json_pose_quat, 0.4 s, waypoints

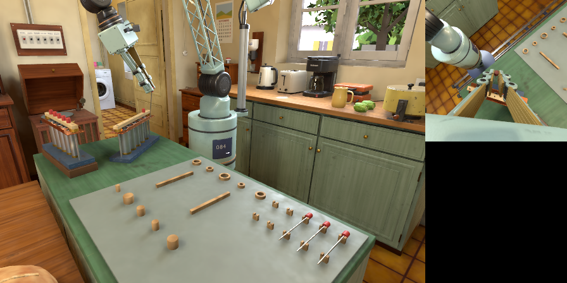R 275 -420 288, 1 44 -90, 84 -50 -24, 12. Base. Camera 1318 -637 426, -85 41 -34, 44 90 0
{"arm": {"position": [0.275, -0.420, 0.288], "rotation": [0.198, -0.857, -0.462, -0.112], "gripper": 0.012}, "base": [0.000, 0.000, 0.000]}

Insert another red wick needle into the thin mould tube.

{"arm": {"position": [0.168, -0.465, 0.305], "rotation": [0.134, -0.854, -0.422, -0.271], "gripper": 0.007}}
